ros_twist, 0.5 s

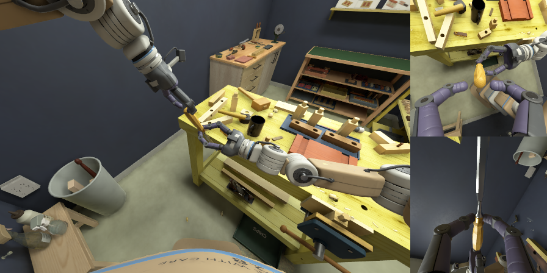R 453 35 1118, 51 86 -5, -82 46 -35, 10, tips 0 -13 145, 0 14 146. L 441 86 1211, 14 -42 -90, -69 -69 21, 36, tips 0 27 129, 0 -26 130. Base. Head 4 46. Camera 98 5 1456, 69 5 -72, 7 -100 0

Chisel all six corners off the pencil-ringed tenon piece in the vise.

right_twist: {linear: {x: 0.000, y: 0.000, z: 0.000}, angular: {x: 0.00, y: 0.00, z: 0.00}}
right_gripper: {position: 0.000}
right_thumb: {thumb_x: 0.000, thumb_y: 0.000, thumb_z: 0.000}
right_index: {index_x: 0.000, index_y: 0.000, index_z: 0.000}
left_twist: {linear: {x: 0.014, y: -0.043, z: -0.090}, angular: {x: 0.00, y: 0.00, z: 0.00}}
left_gripper: {position: 0.036}
left_thumb: {thumb_x: 0.000, thumb_y: 0.005, thumb_z: 0.003}
left_index: {index_x: 0.000, index_y: -0.008, index_z: 0.004}
cmd_vel: {linear: {x: 0.000, y: 0.000}, angular: {z: 0.000}}
head: {pan: 0.00, tilt: 0.00}
